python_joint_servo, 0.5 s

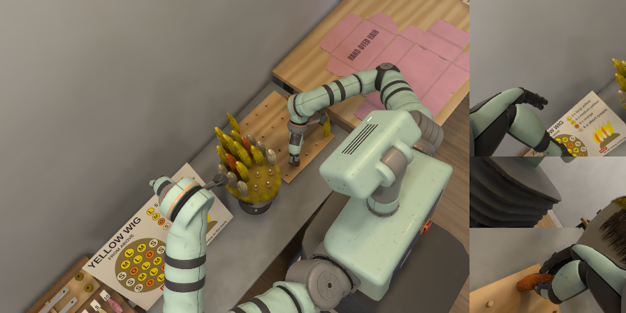R joints 46 57 -45 118 116 -83 -27, 372 -128 84, 0 0 -100, -32 95 0, 12, tips 14 28 103, 20 52 104, 5 54 105. L joints 131 92 -66 108 146 -124 92, 419 275 540, 0 0 -100, -100 0 0, 81, tips 13 10 103, 18 -89 104, 3 -90 105. Torso joints 190. Base. Camera 93 340 1302, 34 -26 -91, -78 -61 -12
right.servo_j([0.799, 0.992, -0.781, 2.064, 2.026, -1.455, -0.477])
right.gripper.move(0.012)
right.move_thumb(0.014, 0.028, 0.103)
right.move_index(0.020, 0.052, 0.104)
right.move_middle(0.005, 0.054, 0.105)
left.servo_j([2.293, 1.606, -1.146, 1.889, 2.554, -2.171, 1.607])
left.gripper.move(0.081)
left.move_thumb(0.013, 0.010, 0.103)
left.move_index(0.018, -0.089, 0.104)
left.move_middle(0.003, -0.090, 0.105)
torso.move(0.190)
base.move(0.000, 0.000, 0.000)

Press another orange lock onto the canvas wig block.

right.servo_j([0.978, 1.071, -0.760, 2.220, 2.150, -1.462, -0.227])
right.gripper.move(0.000)
right.move_thumb(0.014, 0.049, 0.095)
right.move_index(0.018, 0.041, 0.102)
right.move_middle(0.004, 0.041, 0.100)
